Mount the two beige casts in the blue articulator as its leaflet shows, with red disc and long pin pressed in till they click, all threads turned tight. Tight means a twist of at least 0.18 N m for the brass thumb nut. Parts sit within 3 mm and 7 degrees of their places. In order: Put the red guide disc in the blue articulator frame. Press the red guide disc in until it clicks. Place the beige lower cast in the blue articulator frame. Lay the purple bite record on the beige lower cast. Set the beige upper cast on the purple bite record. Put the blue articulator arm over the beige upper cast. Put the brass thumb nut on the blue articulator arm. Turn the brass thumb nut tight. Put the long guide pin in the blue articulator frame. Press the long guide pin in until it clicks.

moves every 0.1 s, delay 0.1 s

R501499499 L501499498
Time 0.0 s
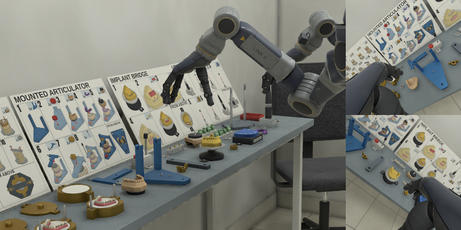C510 R584565698500600500412500548096t515488623i521606624m504606625r487607622l472604602e666554717 L510559629500600499588500452096t515512623i521394624m504394625r487393622l472396602e589556624

B503498500
L500500499 B511494498
R499500500 B523488496
B533482495
R497502503 B541477494
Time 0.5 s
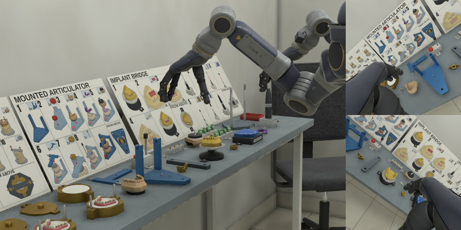C510 R581564703500600500413500549096t515488623i521606624m504606625r487607622l472604602e663554722 L506558635499600500587500451096t515512623i521394624m504394625r487393622l472396602e585556629

B547475493
L501499500 B550473492
B550472492
B548474493
B544477494
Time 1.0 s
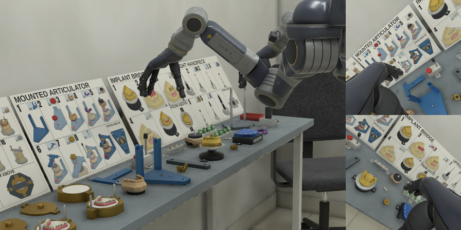C510 R567565732500600500414501551096t515488623i521606624m504606625r487607622l472604602e651554746 L490559666500600499586500449096t515512623i521394624m504394625r487393622l472396602e571556656

B537480494
B527485495
B517491497
hold
hold
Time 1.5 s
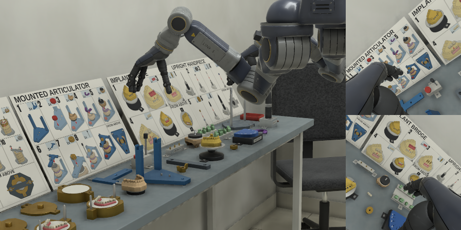C510 R560565749500600499415501552096t515488623i521606624m504606625r487607622l472604602e643554763 L482559684500600499585500447096t515512623i521394624m504394625r487393622l472396602e561556674

hold
hold
hold
hold
hold
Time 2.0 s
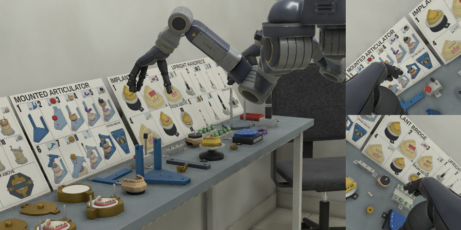C510 R560565748500600500415501552096t515488623i521606624m504606625r487607622l472604602e643554763 L482559683500600499585500447096t515512623i521394624m504394625r487393622l472396602e561556674

hold
hold
hold
hold
L499498499
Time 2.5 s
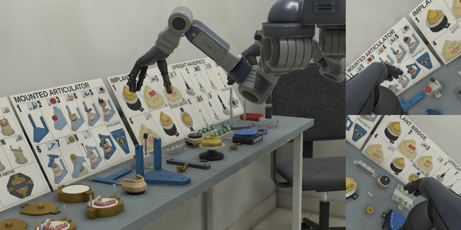C510 R560565748500600500415500552096t515488623i521606624m504606625r487607622l472604602e643554763 L482559683500600499585500447096t515512623i521394624m504394625r487393622l472396602e561556674

L497494500501500502500
L494489501503499504500e493501498
L491483501504499505500e488503497
L489479502504499507500e486502496
L487475504505499508500e484501496
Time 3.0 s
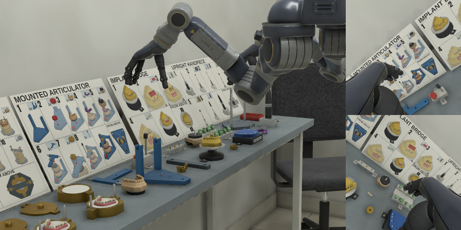C510 R560565748500600500415500552096t515488623i521606624m504606625r487607622l472604602e643554763 L479553684493600503585507449096t515512623i521394624m504394625r487393622l472396602e558556674

L486470505506499509500e480502494
L486466505507499511500e477502492
L487464506507500512500e476502491
L488464507506501512500e474502489
L490463508506502512500e471502486
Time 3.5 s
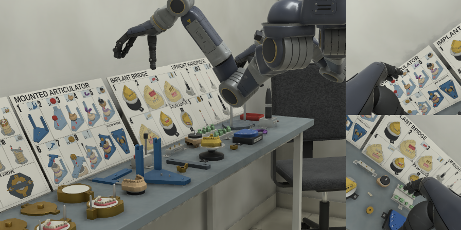C510 R560565748500600500415500552096t515488623i521606624m504606625r487607622l472604602e643554763 L470535689474596514582530451096t515512623i521394624m504394625r487393622l472396602e547557670

L492465510505502512500e470502483
L495468511504503511500e470502481
L498473512503504510500e470502479
L500479514502505509500e470502476
L501487515501505508500e470502473
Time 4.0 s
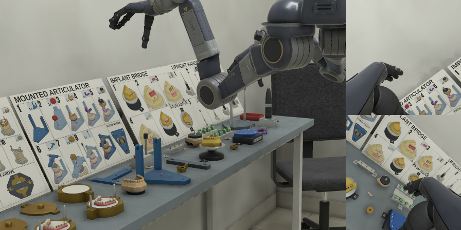C510 R560565748500600500415500552096t515488623i521606624m504606625r487607622l472604602e643554763 L466517696456587522571549450096t515512623i521394624m504394625r487393622l472396602e530558661

L502496515499505506500e472502471
L502506516498506503500e473501468
L503514516497506500500e475500468
L502522514497505498500e478499468
L502529511496503496500e481499467
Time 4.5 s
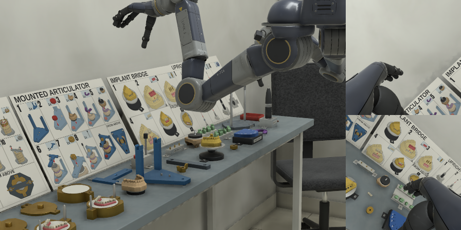C510 R560565748500600500415500552096t515488623i521606624m504606625r487607622l472604602e643554763 L467520706452585523562551441096t515512623i521394624m504394625r487393622l472396602e515558645

L501537508496502494500e483498467
L500542505496502492500e485498467
L499547501496500490500e487498469
L499549496496498489500e489497470
L498549491496497488500e492497471
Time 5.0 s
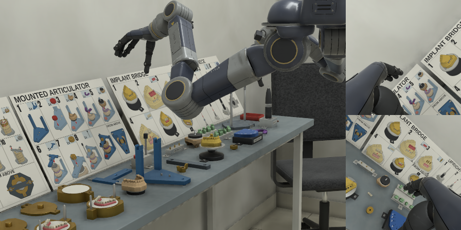C510 R560565748500600500415500552096t515488623i521606624m504606625r487607622l472604602e643554763 L468543710465592516567536436096t515512623i521394624m504394625r487393622l472396602e506557627

L498548487495496488500e494497474
L499547485495496488500e495497475
L499544483496495488500e496497477
L499540482497494489500e497497479
L500536482497494491500e498497482
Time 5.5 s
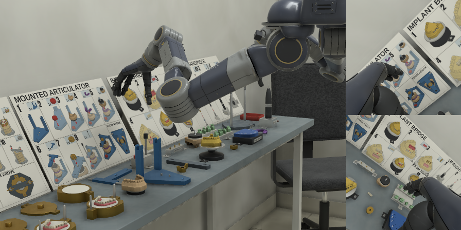C510 R560565748500600500415500552096t515488623i521606624m504606625r487607622l472604602e643554763 L467570702486599506579514440096t515512623i521394624m504394625r487393622l472396602e502555612

L501530483497495492500e499498486
L501524485498496493500e499498489
L501518488498496495500e499498492
L501512491498497497500e499498495
L500506495499499498500
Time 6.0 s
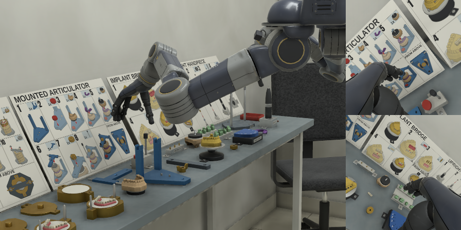C510 R560565748500600500415500552096t515488623i521606624m504606625r487607622l472604602e643554763 L468585694499600500585501447096t515512623i521394624m504394625r487393622l472396602e502554604

L500501498
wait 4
L501499499
hold
L501499498
hold
L501499499
hold
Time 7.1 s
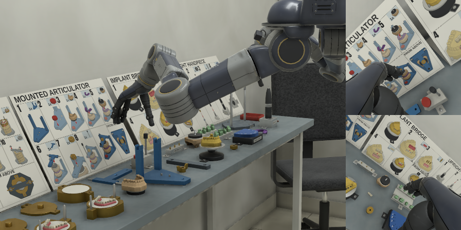C510 R560565748500600500415501552096t515488623i521606624m504606625r487607622l472604602e643554763 L468586693500600500585500447096t515512623i521394624m504394625r487393622l472396602e502554603

hold
Li501500500r500511501l500502501
Li502500500m501500500r500542494l502524507
Lm502500500r502564467l506554496
Li502500500r503552448l507562468
Lr502523455l504538454
Lr501503475l502512463
